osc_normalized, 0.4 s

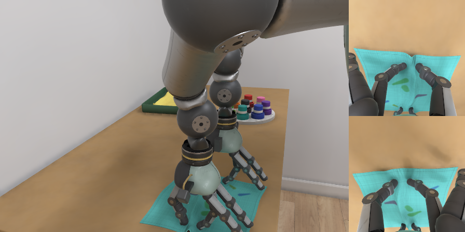R 374 123 19, 2 0 -100, -100 -3 -2, 20, tips 0 -30 146, 23 102 129, 0 7 147, -23 102 129. L 367 316 18, 2 0 -100, 100 3 2, 19, tips 0 29 146, 23 -103 129, 0 -8 146, -23 -103 129. Base. Camera 151 817 443, 43 -84 -33, -89 -45 -4

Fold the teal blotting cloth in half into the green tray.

[0.000, 0.000, 0.000, 0.000, 0.000, 0.000, 0.92, 0.000, 0.000, 0.000, 0.000, 0.000, 0.000, 0.000, 0.000, 0.000, 0.000, 0.000, 0.000, 0.000, 0.000, 0.000, 0.000, 0.000, 0.000, 1.00, 0.000, -0.107, -0.012, 0.000, 0.000, 0.000, 0.000, 0.000, 0.000, 0.000, 0.000, 0.000, 0.000, 0.000, 0.000]
